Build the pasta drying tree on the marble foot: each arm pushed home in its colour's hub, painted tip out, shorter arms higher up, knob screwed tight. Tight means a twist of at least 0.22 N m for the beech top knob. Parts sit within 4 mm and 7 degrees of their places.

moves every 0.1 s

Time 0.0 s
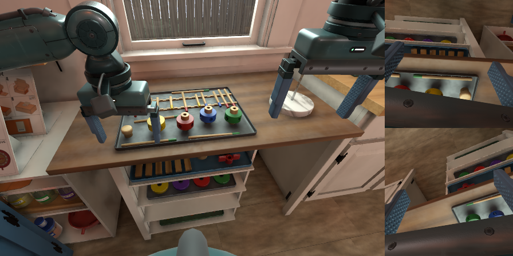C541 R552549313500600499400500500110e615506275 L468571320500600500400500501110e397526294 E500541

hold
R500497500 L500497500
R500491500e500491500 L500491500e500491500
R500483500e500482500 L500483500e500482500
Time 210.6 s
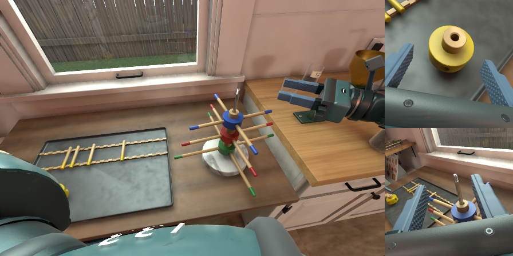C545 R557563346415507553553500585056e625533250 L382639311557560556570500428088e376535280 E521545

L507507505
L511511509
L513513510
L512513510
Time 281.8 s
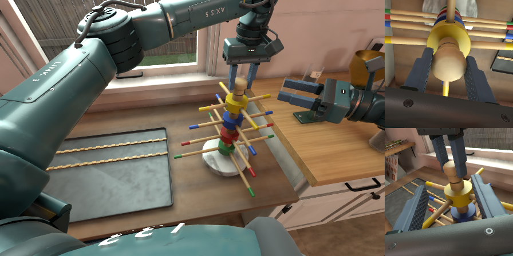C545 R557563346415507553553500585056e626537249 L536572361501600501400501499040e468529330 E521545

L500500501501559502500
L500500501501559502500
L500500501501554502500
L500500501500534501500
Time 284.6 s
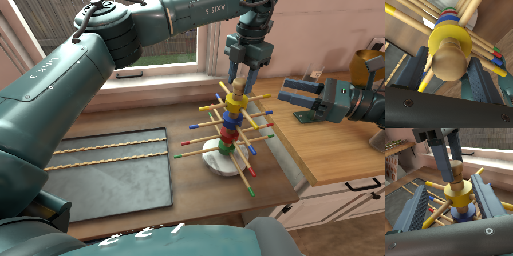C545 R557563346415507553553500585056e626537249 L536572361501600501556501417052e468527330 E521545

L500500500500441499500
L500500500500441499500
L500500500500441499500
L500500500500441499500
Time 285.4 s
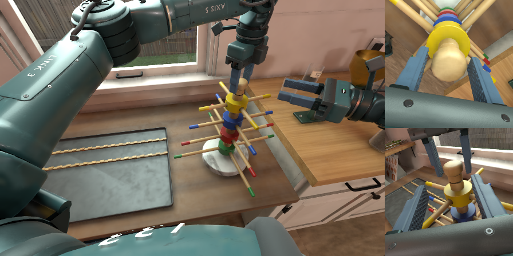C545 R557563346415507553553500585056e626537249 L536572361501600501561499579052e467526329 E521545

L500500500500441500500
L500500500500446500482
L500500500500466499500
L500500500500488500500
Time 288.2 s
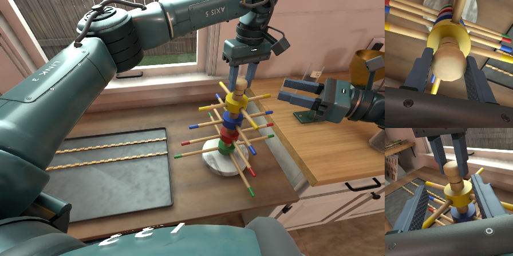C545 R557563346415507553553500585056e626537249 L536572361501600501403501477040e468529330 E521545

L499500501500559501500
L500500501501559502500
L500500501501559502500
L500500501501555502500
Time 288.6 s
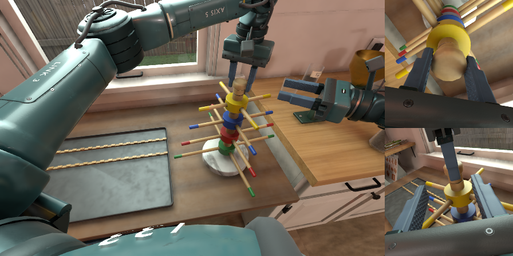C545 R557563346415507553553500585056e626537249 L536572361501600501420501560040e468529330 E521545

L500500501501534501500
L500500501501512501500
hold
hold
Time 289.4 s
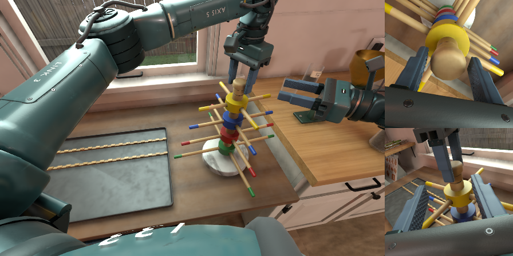C545 R557563346415507553553500585056e626537249 L536572361500600501442499582052e468529330 E521545

L500500499500496500500
L500500499500475499500
L500500500500454499500
L500500500500444499500
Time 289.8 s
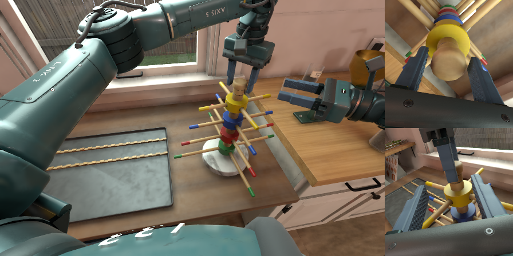C545 R557563346415507553553500585056e626537249 L536572361501600501424500565052e468529330 E521545

L500500500500441499500
L500500500500442499500
L500500500500442499500
L500500500500441499500
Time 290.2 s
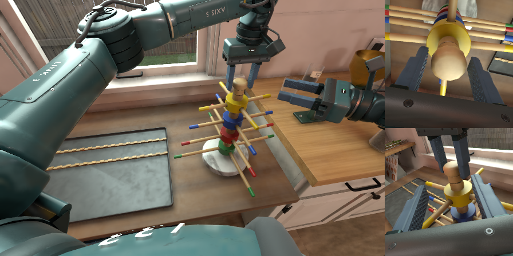C545 R557563346415507553553500585056e626537249 L536572361500600501402501483052e468529330 E521545

L500500500500441499500
L500500500500441499500
L500500500500441499500
L500500500500442499500
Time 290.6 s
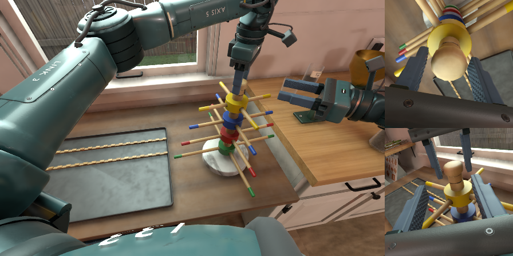C545 R557563346415507553553500585056e626537249 L536572361500600501452501413052e468529330 E521545

L500500500500442499500
L500500500500441499500
L500500500500441499500
L500500500500442499500e501495500
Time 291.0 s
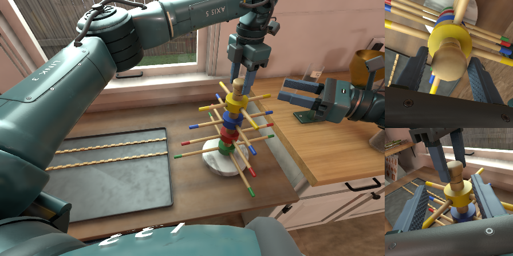C545 R557563346415507553553500585056e626537249 L536572361500600501547501412052e468528330 E521545

L500500500500441499500
L500500500500441499500
L500500500500442499500
L500500500500442499500
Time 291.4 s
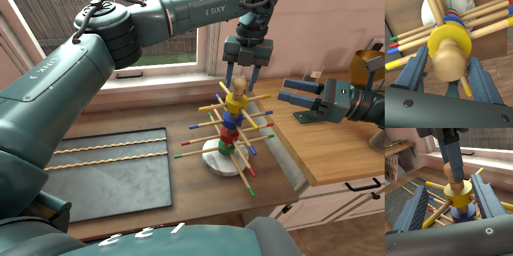C545 R557563346415507553553500585056e626537249 L536572361501600501598500481052e467527330 E521545

L500500500500442499500
L500500500500441499500
L500500500500441499500
L500500500500442499500
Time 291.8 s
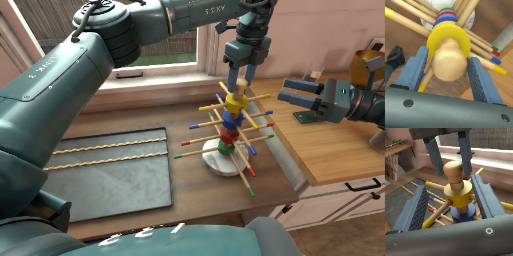C545 R557563346415507553553500585056e626537249 L536572361501600501577499563052e467526330 E521545

L500500500499441499500
L500500500499441499500
L500500500500445500482
L500499500500466500500
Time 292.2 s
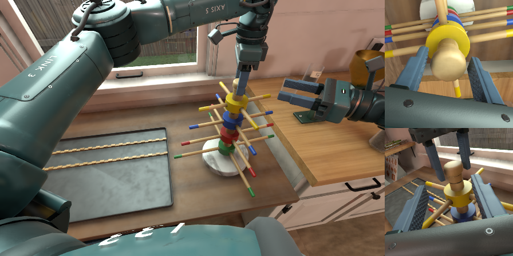C545 R557563346415507553553500585056e626537249 L536572361500600501502499600051e468526329 E521545

L500500500500488500500
L500500500500498500500
L500500501500504500500
L500500501500525500500
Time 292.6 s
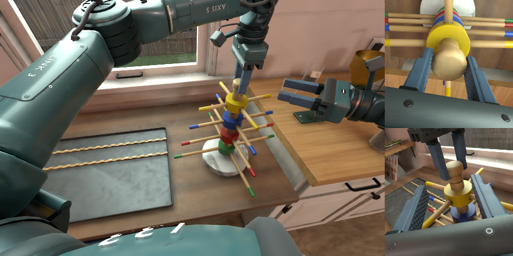C545 R557563346415507553553500585056e626537249 L536572361500600501493499600040e468526329 E521545

L500500501500547501494
L500500500500556501500
L500500500500558501500
L500501500500559501500
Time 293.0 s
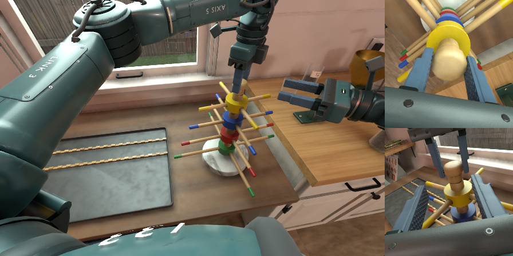C545 R557563346415507553553500585056e626537249 L536572361500600501565499576040e468526329 E521545

L500501500500559501500
L500501500500559501500
L500501500500558502500
L500501500500558502500
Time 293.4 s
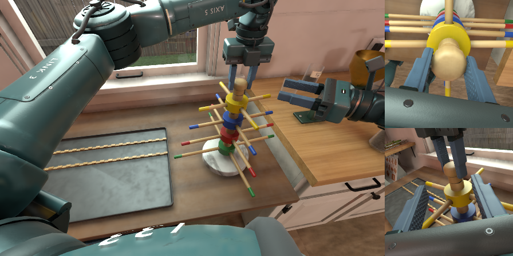C545 R557563346415507553553500585056e626537249 L536572361501600501600499508040e467527330 E521545

L500500500500558502500
L499500500500559502500
L499500500501559502500
L499500500501558502500
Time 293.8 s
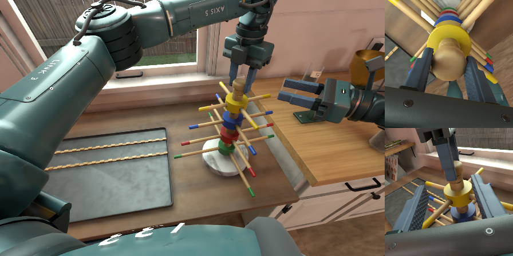C545 R557563346415507553553500585056e626537249 L536572361501600500562500421040e467528330 E521545

L500500500501559501500
L500500500501560501500
L500500500501559501500
L499500501501559501500
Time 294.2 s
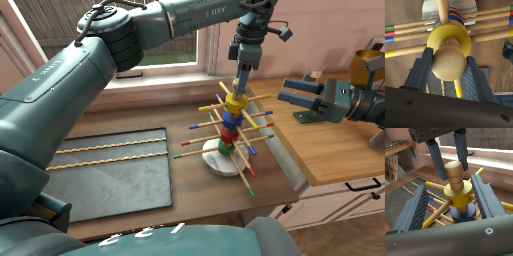C545 R557563346415507553553500585056e626537249 L536572361501600500488500401040e468529330 E521545

L499500501501558501500
L499500501501559501500
L500500501500559501500
L500500501500559501500
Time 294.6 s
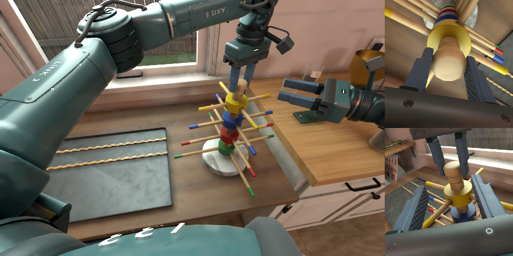C545 R557563346415507553553500585056e626537249 L536572361501600501410501456040e468529330 E521545

L500500501500558501500
L499500501500558502500
L499500501500558502500
L500500501501559502500
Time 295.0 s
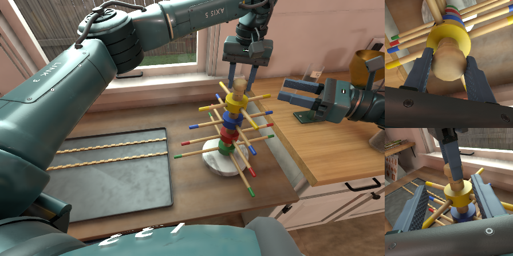C545 R557563346415507553553500585056e626537249 L536572361501600501405501531040e468530330 E521545

L500500501501555502500
L500500501501534501500
L500500501501512501500
hold
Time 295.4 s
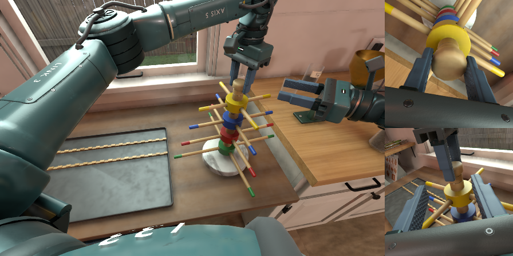C545 R557563346415507553553500585056e626537249 L536572361501600500443500582040e468530330 E521545

hold
L500500501501500500512
hold
hold
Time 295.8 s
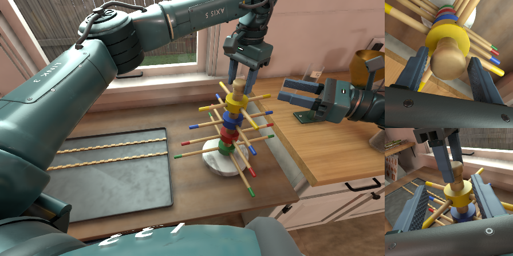C545 R557563346415507553553500585056e626537249 L536572361501600501443500582052e468530330 E521545

hold
L500500499500496500500
L500501499500475500500
L500501500500453500500
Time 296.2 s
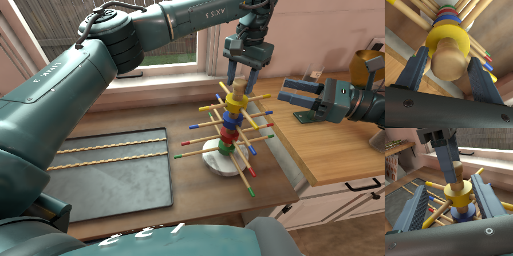C545 R557563346415507553553500585056e626537249 L536573361500600501424500565052e468530330 E521545

L500500500500443499500
L500499500500442499500
L500500500500441499500
L500500500500441499500
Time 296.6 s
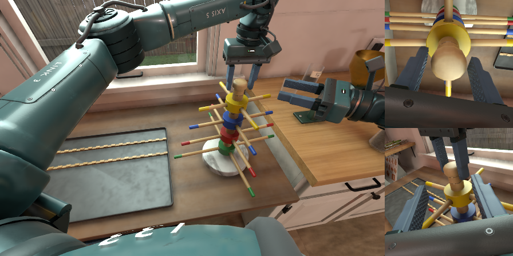C545 R557563346415507553553500585056e626537249 L536573361500600501402500482052e468529330 E521545

L500500500500442499500
L500500500500441499500
L500500500500441499500
L500500500500441499500
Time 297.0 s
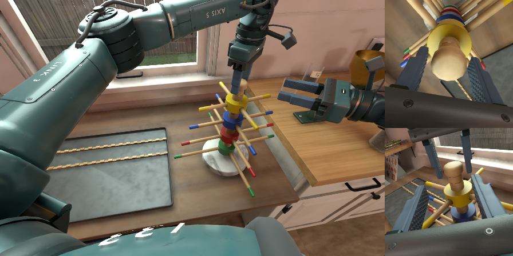C545 R557563346415507553553500585056e626537249 L536573361500600501452501412052e468529330 E521545

L500500500500441499500
L500500500500442499500
L500500500500442499500e498494499
L500500500500441499500
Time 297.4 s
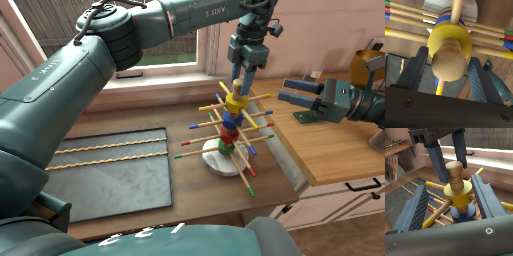C545 R557563346415507553553500585056e626537249 L536573361501600501537501407052e468528330 E521545

L500499500500441499500
L500500500500442499500
L500500500500441500500
L500500500500441500500
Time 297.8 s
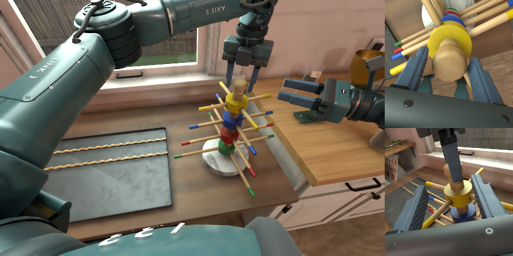C545 R557563346415507553553500585056e626537249 L536572361500600501592500460052e468527330 E521545

L500500500500442499500
L500500500500441499500
L500500500500441499500
L500500500500441499500
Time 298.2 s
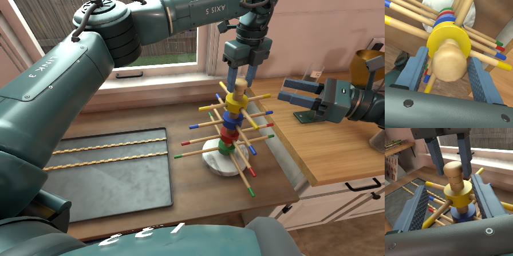C545 R557563346415507553553500585056e626537249 L536573361501600501584499555052e468526329 E521545

L500500500500441499500
L500500500500441499500
L500500500500442500500
L500500500500446500482
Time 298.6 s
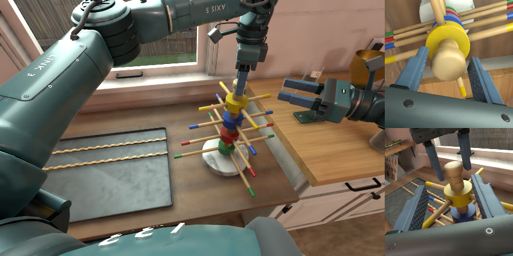C545 R557563346415507553553500585056e626537249 L536572361500600501521499598052e468525329 E521545

L500500500500466499500
hold
L500500500500498500500
L500500501500504500500
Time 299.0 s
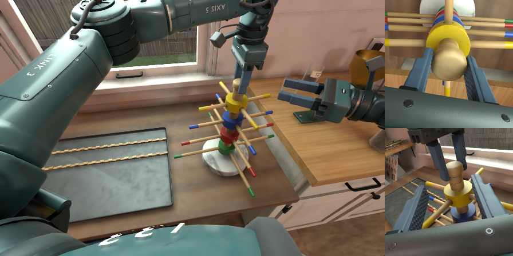C545 R557563346415507553553500585056e626537249 L536572361500600501491499600040e467525329 E521545

L500500501500525501500
L500500500500547501494
L500500500500556501500
L500500500500558501500
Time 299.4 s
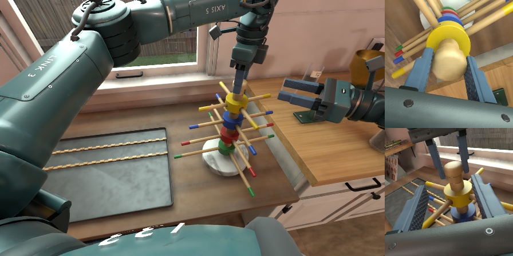C545 R557563346415507553553500585056e626537249 L536572361500600501547499588040e467526329 E521545

L500500500500559501500
L500500500500559501500
L500500500500558501500
L500500500500558502500
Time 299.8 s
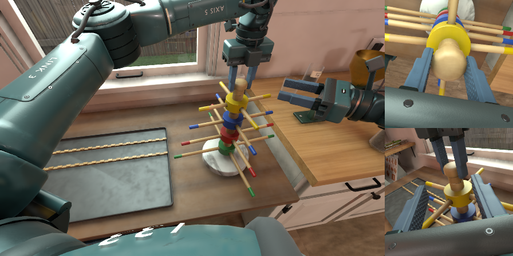C545 R557563346415507553553500585056e626537249 L536573361501600501600498508040e467527330 E521545

L500500500500559502500
L500500500500559502500
L500500500500559502500
L499500500501559502500
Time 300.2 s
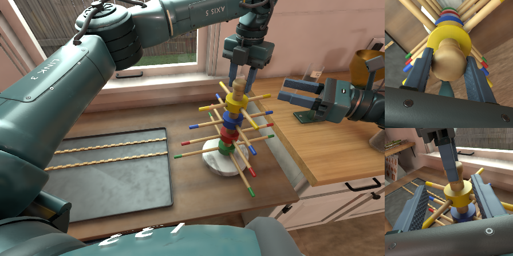C545 R557563346415507553553500585056e626537249 L536573361501600500570500428040e468528330 E521545

L499500500501558501500
L499500500501559501500
L500500500500560501500
L500500501500560501500
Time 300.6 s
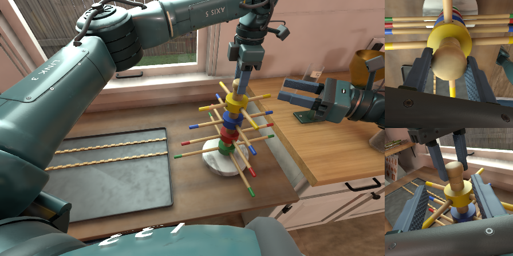C545 R557563346415507553553500585056e626537249 L536573361500600501500501400042e468528330 E521545

L500500500500560501500
L500500500500561501500
L500501500500560501500
L501501500500560501500
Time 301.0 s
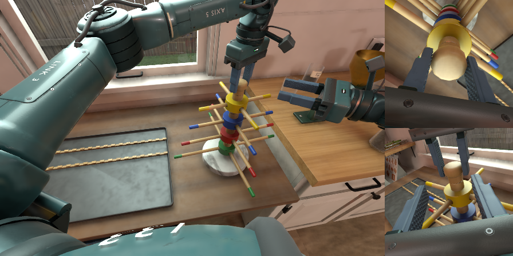C545 R557563346415507553553500585056e626537249 L536573361500600501417501445041e468529330 E521545

L500500500500560501500
L500500500500561501500
L500500500500560501500
L500500499500561501500
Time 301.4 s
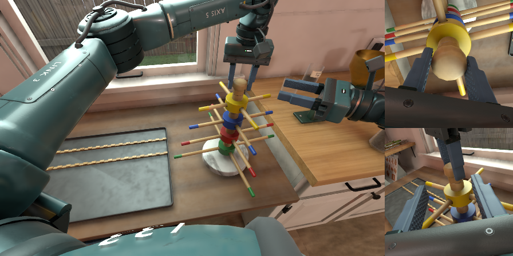C545 R557563346415507553553500585056e626537249 L536573361501600501405500530042e468529330 E521545

L500500499500561501500
L499500500500556501500
L500500500500536501500
hold
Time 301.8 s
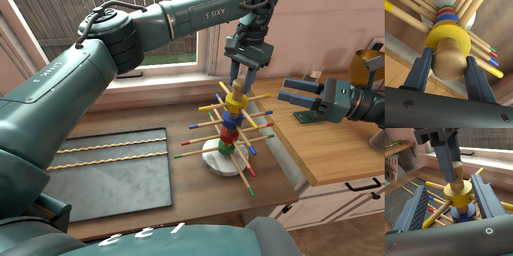C545 R557563346415507553553500585056e626537249 L536573361500600501441499581041e468530330 E521545

hold
L499501500500502500500
hold
hold
